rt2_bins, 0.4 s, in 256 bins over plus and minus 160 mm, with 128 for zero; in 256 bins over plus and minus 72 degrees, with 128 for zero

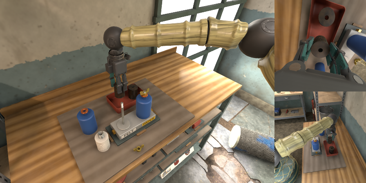R 810 150 136, -1 0 -100, -96 -27 1, 50. Camera 246 272 593, 71 -27 -65, -35 -94 1

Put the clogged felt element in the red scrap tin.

0 127 128 88 128 128 128 152
